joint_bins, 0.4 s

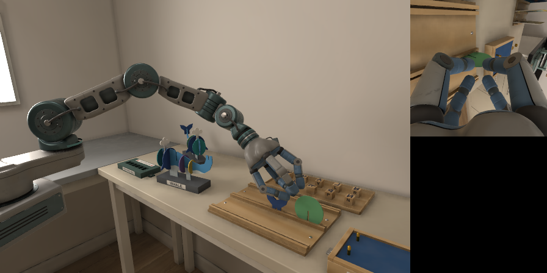R joints 15 46 62 62 41 16 73, 331 -676 82, -33 -69 -64, -83 -11 55, 26, tips 0 -22 157, 22 0 157, 0 23 157, -23 0 157. Torso joints 576. Base. Camera -316 -695 383, 91 35 -24, 35 -94 -6

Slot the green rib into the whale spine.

131 127 133 125 126 126 129 41 128 128 128 128 128 128 128 128 128 128 128 128 128 128 128 128
